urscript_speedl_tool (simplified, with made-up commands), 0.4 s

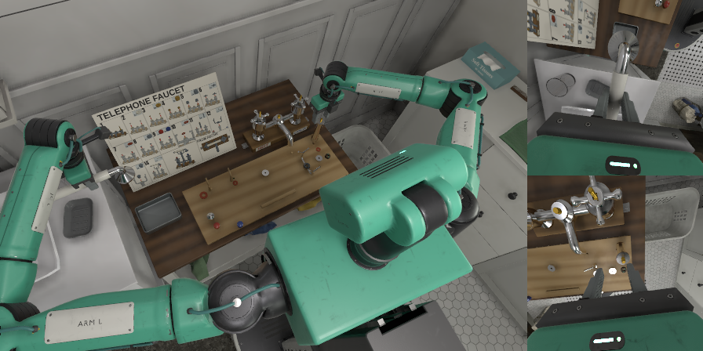R 275 958 755, -1 100 0, 85 1 53, 44. L -404 798 387, 0 100 0, 49 0 -87, 23. Base. Camera 1141, 6 88 46, 100 -7 0

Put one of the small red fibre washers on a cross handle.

right: speedl(in_tool([-0.090, 0.010, 0.189, -0.01, 0.01, 1.24]), a=5)
right: rq_move(154)
left: speedl(in_tool([0.000, -0.001, 0.000, 0.00, 0.00, 0.00]), a=5)
left: rq_move(255)
set_base([0.000, 0.000, 0.000])
